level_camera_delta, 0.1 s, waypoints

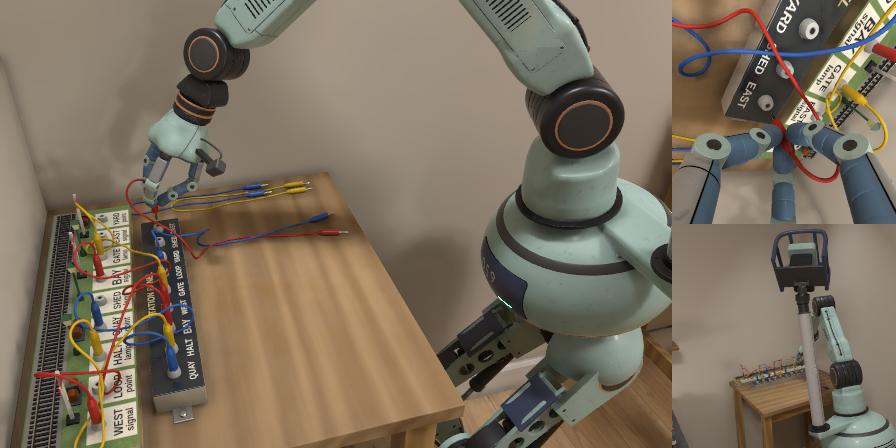R -286 518 862, -46 88 -12, -84 -48 -26, 6, tips 0 -11 145, 10 5 146, -10 5 146. Base. Camera 612, 0 55 83, 100 0 0

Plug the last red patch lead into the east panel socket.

R500499500500500500494t500505498i485494491m516495491 B500500500
